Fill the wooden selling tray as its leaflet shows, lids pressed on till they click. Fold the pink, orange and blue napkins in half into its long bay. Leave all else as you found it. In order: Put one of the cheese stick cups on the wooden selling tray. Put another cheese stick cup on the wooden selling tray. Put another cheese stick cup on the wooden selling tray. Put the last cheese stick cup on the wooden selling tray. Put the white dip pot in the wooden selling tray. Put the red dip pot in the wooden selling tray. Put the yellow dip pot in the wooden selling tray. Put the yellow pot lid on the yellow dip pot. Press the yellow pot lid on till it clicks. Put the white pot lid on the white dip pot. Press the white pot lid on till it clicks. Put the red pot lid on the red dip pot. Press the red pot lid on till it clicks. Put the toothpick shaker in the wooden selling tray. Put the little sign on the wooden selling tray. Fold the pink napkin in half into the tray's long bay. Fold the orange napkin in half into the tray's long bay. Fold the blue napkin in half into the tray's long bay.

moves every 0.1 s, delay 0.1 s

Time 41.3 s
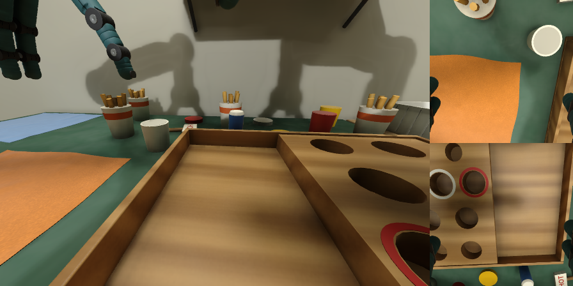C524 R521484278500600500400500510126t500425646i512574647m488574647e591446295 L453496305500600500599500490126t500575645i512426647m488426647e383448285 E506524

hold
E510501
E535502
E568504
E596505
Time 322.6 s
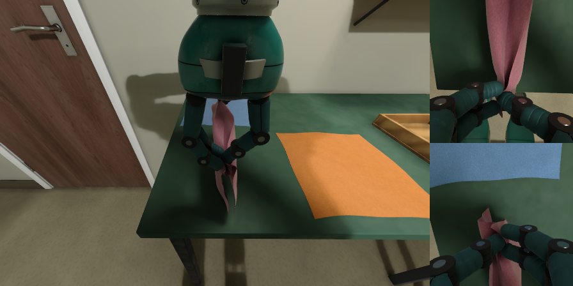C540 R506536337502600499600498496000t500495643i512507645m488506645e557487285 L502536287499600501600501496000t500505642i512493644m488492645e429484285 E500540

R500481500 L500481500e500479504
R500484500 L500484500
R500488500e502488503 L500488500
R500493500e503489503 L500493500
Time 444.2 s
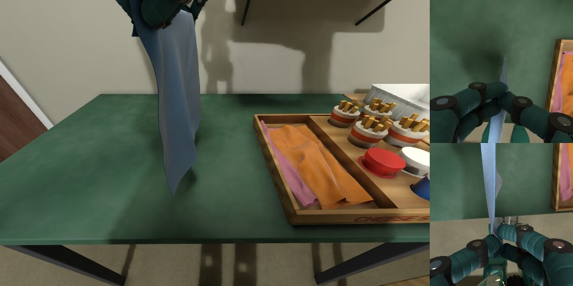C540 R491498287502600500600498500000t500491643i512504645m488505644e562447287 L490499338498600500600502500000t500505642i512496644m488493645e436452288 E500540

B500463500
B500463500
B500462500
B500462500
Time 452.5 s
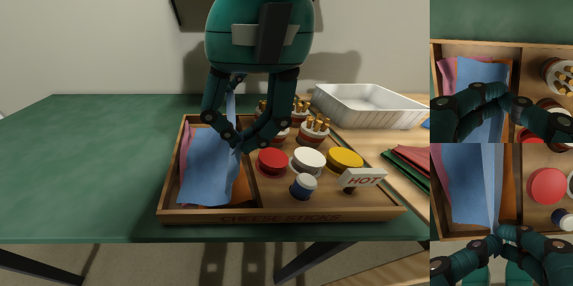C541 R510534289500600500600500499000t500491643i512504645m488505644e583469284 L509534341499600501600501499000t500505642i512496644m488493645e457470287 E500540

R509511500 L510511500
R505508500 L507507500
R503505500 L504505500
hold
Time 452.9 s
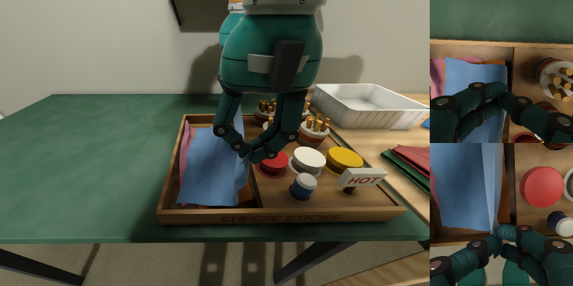C541 R513538289500600500600500499000t500491643i512504645m488505644e586471282 L512538341499600500600501498000t500505642i512496644m488493645e464472285 E500540

hold
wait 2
L500500501
hold
hold
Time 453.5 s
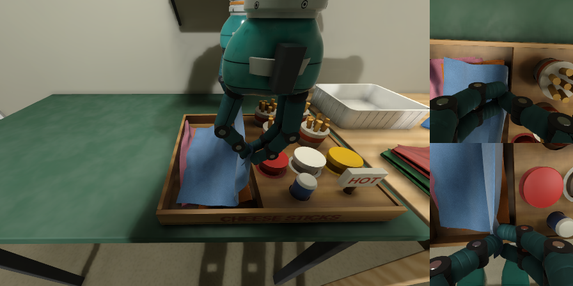C541 R513538289500600500600500499000t500491643i512504645m488505644e587472282 L512539341499600500600501498000t500505642i512496644m488493645e464473285 E500540

R499499499
hold
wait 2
R501501500
R503501500 L501500500
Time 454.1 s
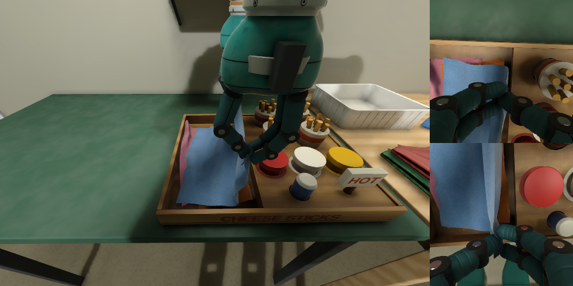C541 R513538289500600500600500499000t500491643i512504645m488505644e587472282 L513539341499600500600501498000t500505642i512496644m488493645e465473285 E500540

R506501500500499500500 L501500500501499500500
R507502500500498500500 L501500500501498500500
R508502500500498500500 L501500500500498500500
R509502500500498500500 L501500500499498500500
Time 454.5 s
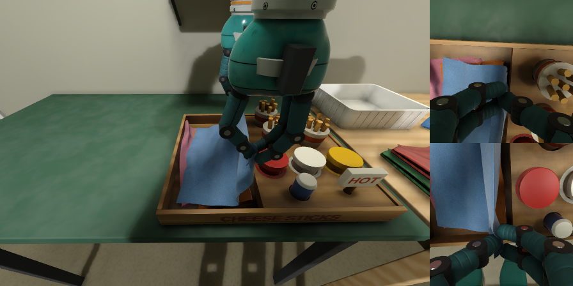C541 R515539289500600500600500500000t500491643i512504645m488505644e589472282 L513538341499600501600501500000t500505642i512496644m488493645e464473285 E500540

R509502500500498500500 L501500500500498500500
R508502500 L502500499500498500500
R505501500500499500500
R503501500 L501500500500499500500
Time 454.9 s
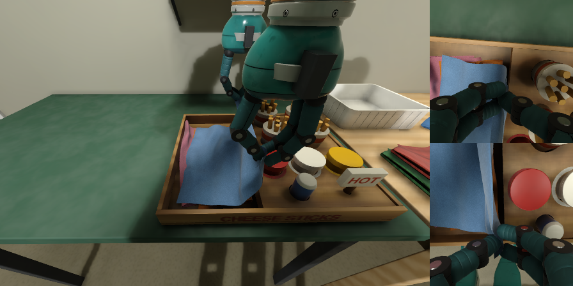C541 R519539289500600500600500503000t500491643i512504645m488505644e592472280 L513539341499600501600501503000t500505642i512496644m488493645e465473284 E500540

R502501500
hold
hold
hold
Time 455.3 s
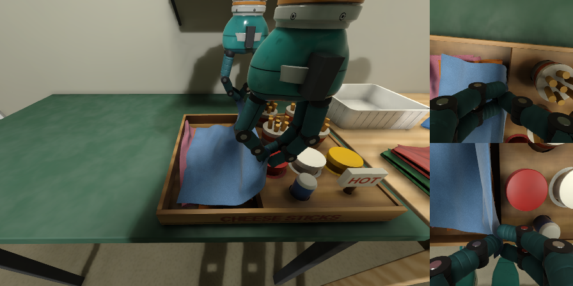C541 R520540289500600500600500503000t500491643i512504645m488505644e593472280 L514539341499600501600501504000t500505642i512496644m488493645e466473284 E500540

R498501500 L499501500
R497503500 L498503500
R495506500 L497506500
R492509500 L496509500
R489510500 L494511500
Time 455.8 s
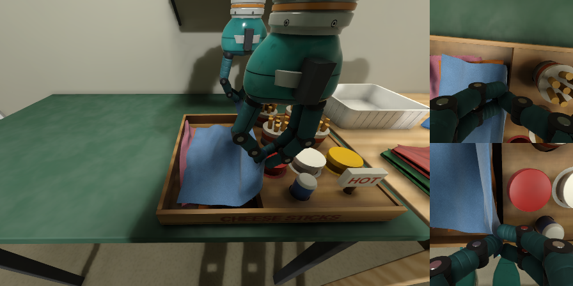C541 R518542290500600500600500503000t500491643i512504645m488505644e591474280 L513540341499600501600501504000t500505642i512496644m488493645e464474285 E500540

R487509500 L492511500
R486507500 L491509501500500501500
R486505500500500501500 L490507500
R485504500 L489506500500501501500
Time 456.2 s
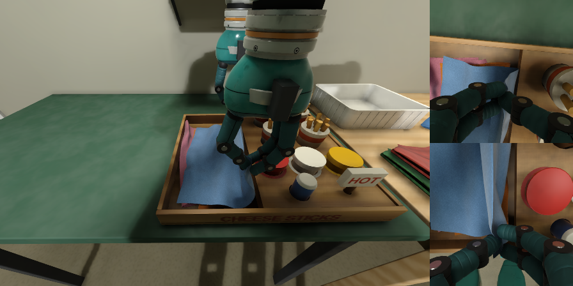C541 R513545290500600500600500503000t500491643i512504645m488505644e585476282 L509545341498600501600502503000t500505642i512496644m488493645e461476285 E500540

R484504500500500501500 L487506500500501501500
R483503500500501501500 L487505500500501501500
R483503500500501501500 L487505500500501501500
R483503500 L487505500500501502500
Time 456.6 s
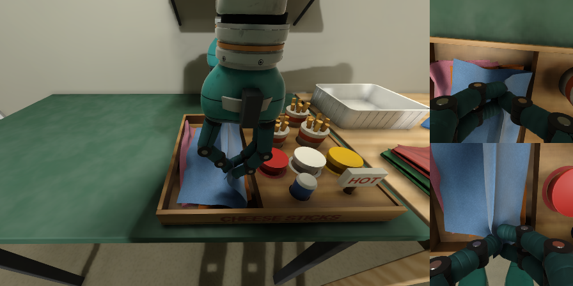C541 R506547290499600500600501502000t500491643i512504645m488505644e579478284 L504547341497600501600503502000t500505642i512496644m488493645e455477287 E500540

R484504500500500502500 L487506500
R485504500500501503500 L488506500500501503500
R485505500500501504500 L489507500500501504500
R485507500500501505500 L490508500499501504500
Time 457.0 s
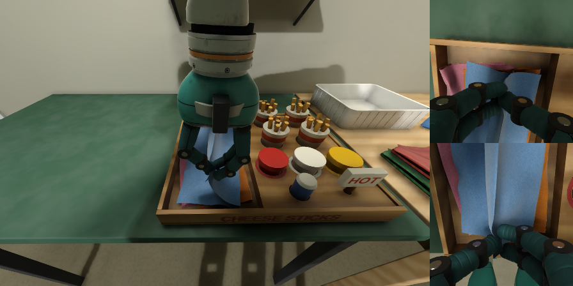C541 R499549290496600500600504501000t500491643i512504645m488505644e574481285 L498550341493600501600507501000t500505642i512496644m488493645e452478287 E500540

R486508500500502505500 L489508500499501503500
R488508500500502505500 L490507499500502503500
R490507500500501504500 L491506500500501503500
R493505500500501503500 L495505500500501502500
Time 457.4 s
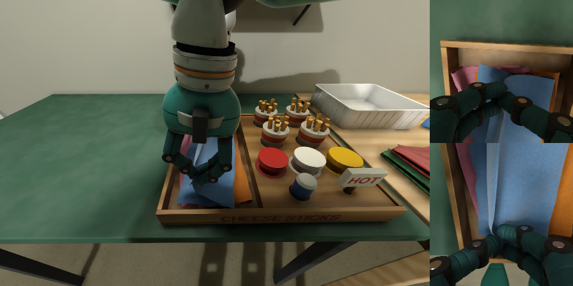C541 R493552290489599500599511499000t500491643i512504645m488505644e573485284 L494553340488599501599512498000t500505642i512496644m488493645e451480287 E500540

R496504500 L498503500
R498502500 L499501500
hold
R500500500501500501500
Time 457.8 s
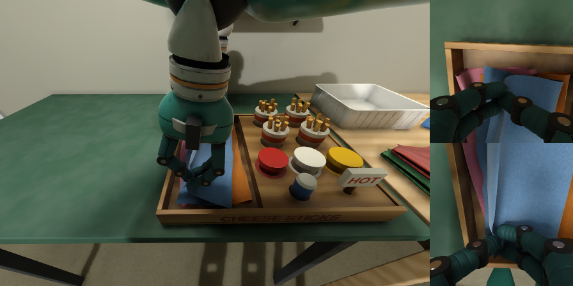C541 R491553290487599500599513498000t500491643i512504645m488505644e572485284 L493554340487599501599513498000t500505642i512496644m488493645e451480287 E500540

hold
R500500500500500500500
hold
hold
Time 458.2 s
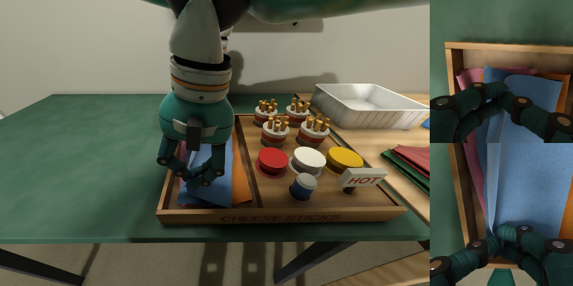C541 R491553290486599501599514498000t500491643i512504645m488505644e573486284 L493554340487599501599513498000t500505642i512496644m488493645e451480287 E500540

R499501499 L499501500500500501500
R498502499500500501500 L498502500
R496504500 L497504500500500501500
R495505500500500502500 L495506500500500502500
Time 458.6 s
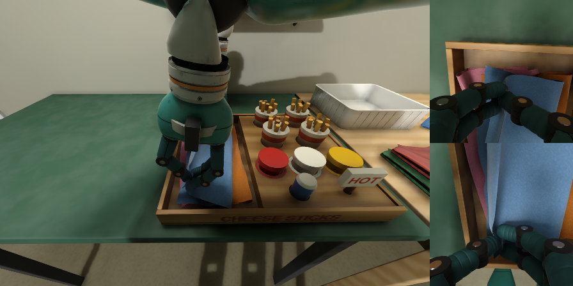C541 R491554290486599501599514498000t500491643i512504645m488505644e572486284 L492554340486599501599514498000t500505642i512496644m488493645e451480287 E500540

R496507500500500502500 L496507500500500502500
R497507500500500502500 L497507500500500502500
R498507500500500503500 L497506500500500502500
R499506500500500503500 L498506500500500502500
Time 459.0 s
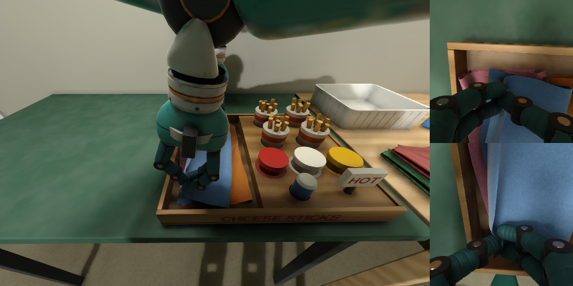C541 R489556290483599501599517498000t500491643i512504645m488505644e572488283 L491557340483599501599517498000t500505642i512496644m488493645e452482286 E500540

R499505500500500502500 L499505500
R499503500 L500504500
R500502500500500501500
hold
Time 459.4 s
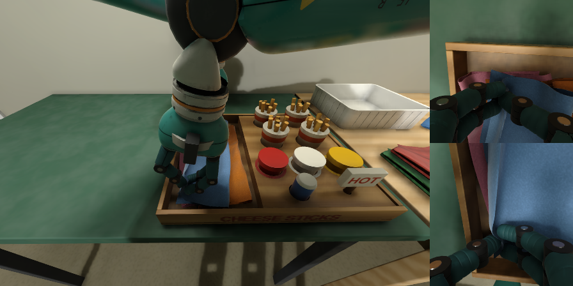C541 R488558290480598501598520498000t500491643i512504645m488505644e573490282 L490559340482598501598518498000t500505642i512496644m488493645e453483286 E500540

hold
hold
hold
R500500507t500509496i500493497m500493497 L495501507501500501500t500492496i500504498m500508497
R500500513500501499500t500503499i500500499m500500499 L491502513501501502500t500499499i500498500m500502499
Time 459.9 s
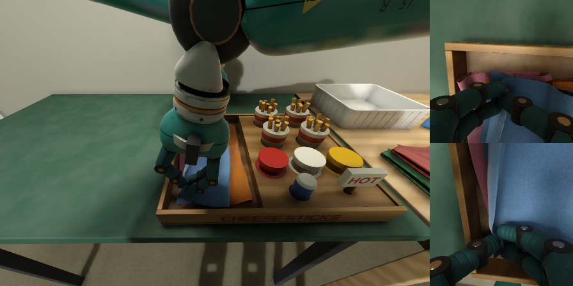C541 R488559290479598501598521498000t500491643i512504645m488505644e573490282 L490559340482598501598518498000t500505642i512496644m488493645e453483286 E500540

R499497510t500490502i500514502m500514502 L493498510t500514503i500485503m500489502
R499492504t500486502i500518502m500517502 L498492504t500518503i500482503m500485502
R500484501t500485503i500518502m500517502 L500484501t500518503i500483503m500485502
R500477500t500492501i500510501m500509501 L500478500t500509501i500491501
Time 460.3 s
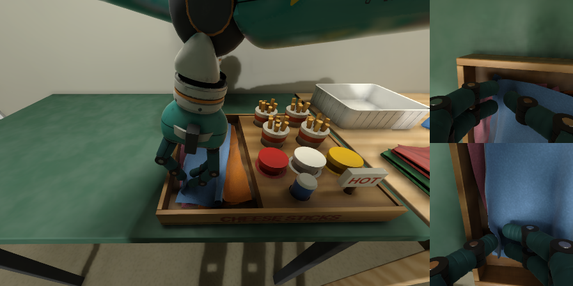C541 R488556294480598501598520497017t500482645i512516646m488517646e573488283 L487557344480598502598520497018t500518645i512483646m488483646e455481286 E500540

R500473499i500503500 L500473499t500503500i500497500m500497500
R500473500 L500473499
R500476500 L501476500
R500482500 L500482500
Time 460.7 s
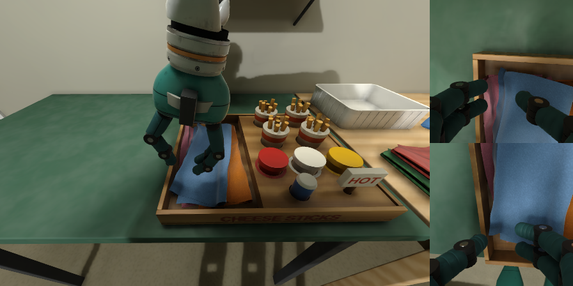C541 R488545294480598501598520497028t500477645i512522647m488522647e573482285 L487546344480598502598520497028t500523645i512478647m488478647e451475287 E500540

R500490500 L500490500
hold
L500500500
hold
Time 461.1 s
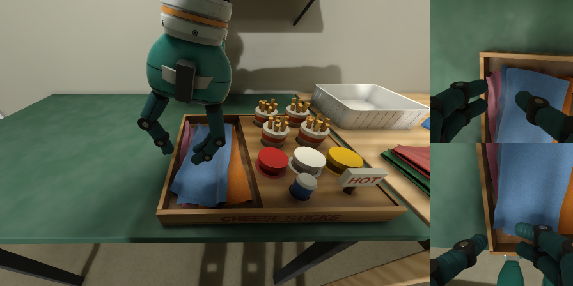C541 R488541294480598501598520497028t500477645i512522647m488522647e573480285 L488542344480598502598520497028t500523645i512478646m488478647e451473288 E500540

R500499500i500501500 Lt500501500i500499500m500499500
R501497500 L498499500
R502494500t500497500i500503500m500503500 L496497499500500499500t500503500i500496500m500496500
R505489500500500498500 L493493497500500498500t500503500
R508483500500500497500t500496500i500504500m500504500 L490491496500500498500t500504500i500496500m500496500
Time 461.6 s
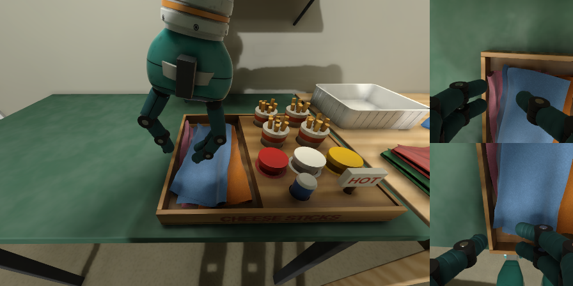C541 R489540294480598501598520498029t500476645i512523647m488523647e574479285 L487542344480598502598520497031t500525645i512477647m488477647e449473288 E500540

R510479500500500497500t500496500i500504500m500504500 L487488495499499497500t500505500i500495500m500495500
R512478499500500496500t500496500i500504500m500504500 L485487494499499497500
R513479499500499495500t500494500i500506500m500506500 L484487494500500497500t500507500i500493500m500493500
R514481500500499496500t500496500i500504500m500504500 L484488493500500497500t500504500i500496500m500496500
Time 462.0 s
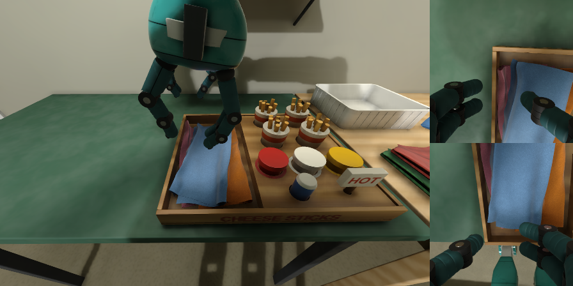C541 R494531294486599501599514498040t500471645i512528647m488528647e576472285 L481536342485599501599515498042t500530645i512471647m488471647e436469289 E500540

R515483499500500497500t500493500i500507500m500507500 L484488493499500496500t500508500i500492500m500492500
R517485499500500497500t500496500i500504500m500504500 L484489493499500496500t500504500i500496500m500496500
R517486499t500492500i500508500m500508500 L484490493t500509500i500491500m500491500
R518487500499500498500t500497500i500504500m500504500 L483491492500500499500t500503500i500496500m500496500e478499495
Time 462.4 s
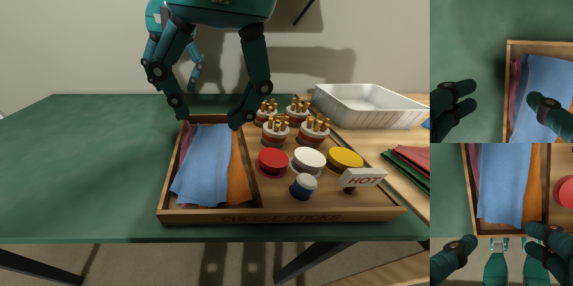C541 R501523293490600501600510498052t500465645i512534647m488534647e581467284 L474531339490599501599510498055t500537645i512464647m488465647e424467287 E500540

R519487500499500498500t500491500i500509500m500509500 L484491492500500498500t500510500i500490500m500490500
R519487499500500498500t500497500i500504500m500504500 L483491492t500503500i500496500m500496500
R521488499500500498500t500490500i500510500m500510500 L483491492499499499500t500511500i500489500m500489500
R522488499500500498500t500497500i500503500m500504500 L483492492499500499500t500503500i500497500m500496500
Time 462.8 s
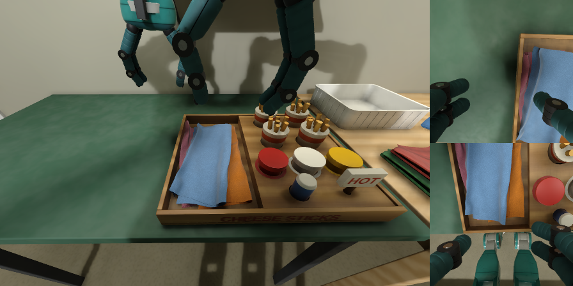C541 R508519293493600501600507498065t500458645i512541647m488541647e586464283 L468528336492600501600508498070t500544645i512457647m488457647e417467285 E500540

R522489499500500498500t500489500i500511500m500511500e517488493 L483492492500500498500t500511500i500489500m500489500
R523490499500500498500t500496500i500504500m500504500 L482492491t500504500i500496500m500496500
R524490499t500489500i500511500m500511500 L482492491499500499500t500511500i500489500m500489500
R525491499499500498500t500497500i500503500m500503500 L483493491499500499500t500503500i500497500m500497500
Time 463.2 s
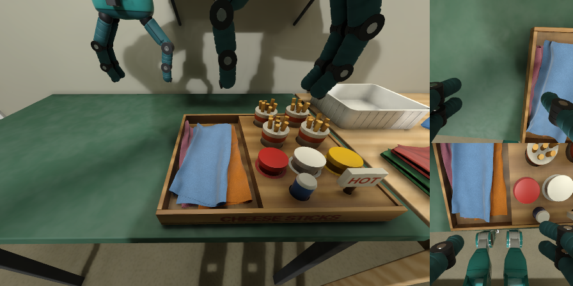C541 R518513292495600501600505498082t500450646i512549647m488549647e593459279 L460524332494600501600506499087t500553646i512449647m488448647e408465282 E500540

R526492499t500489500i500510500m500510500 L483494490500500498500t500510500i500490500m500490500
R526493499500500498500t500498500i500502500m500502500 L482494490t500502500i500498500m500498500
R527494499500500498500t500490500i500510500m500510500 L481494490500500499500t500510499i500490499m500491499
R527495499500500498500t500496500i500502499m500502499 L482495490499500499500t500503500i500498499m500498499
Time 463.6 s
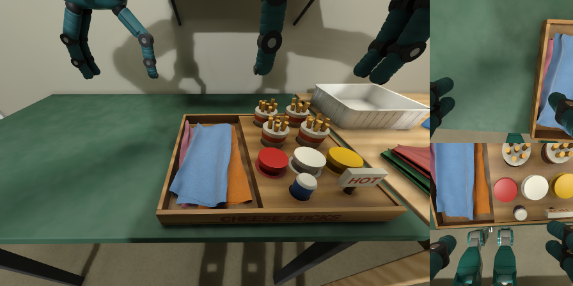C541 R529510292498600500600502498098t500442646i512557647m488557647e602457274 L453521328496600501600504498103t500560646i512441647m488441647e399463278 E500540

R525497499t500490499i500510499m500510499 L484496491499500498500t500510500i500490500m500490500
R523498499500500499500t500495500i500503499m500502499 L486496492t500504501i500498500m500498500
R517499499t500491500i500511500m500510500 L490498494t500509500i500491500m500491500
R510500500500500499500t500494501i500510500m500510500 L494499496t500507500i500493500m500493500
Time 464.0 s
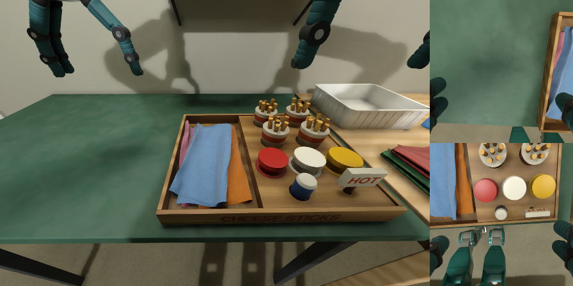C541 R541508291500600501600500498114t500433645i512564647m488564647e612455267 L445519324498600501600502498118t500569646i512433647m488434647e391462273 E500540

Rt500493500
R501500501 Lm500497500
L500500500
hold
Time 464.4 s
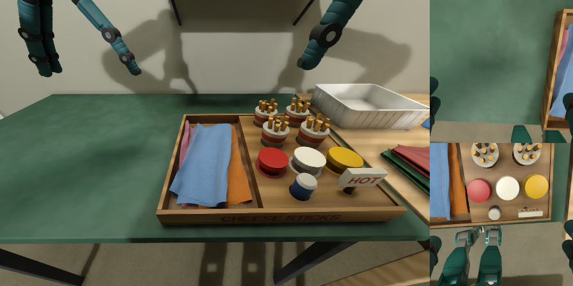C541 R543508291500600500600500498126t500426646i512574647m488574646e612455266 L444519323498600500600502498126t500576646i512426647m488426647e390462272 E500540

hold
hold
hold
hold
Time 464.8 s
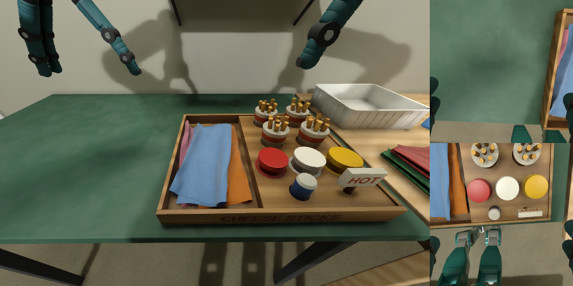C541 R543508291500600500600500498126t500425646i512574647m488574647e612455266 L444519323498600500600502498126t500576646i512426647m488426647e390462272 E500540

hold
hold
hold
hold
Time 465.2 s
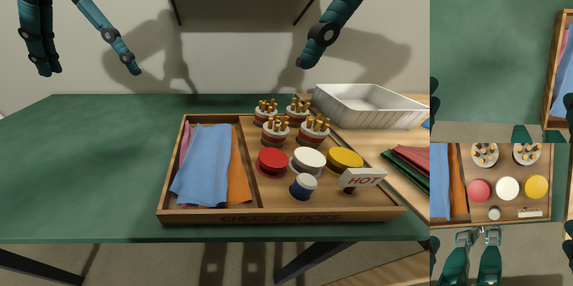C541 R543508291500600501600500498126t500425646i512574647m488574647e612455266 L444519323498600500600502498126t500576646i512426647m488426647e390462272 E500540

done
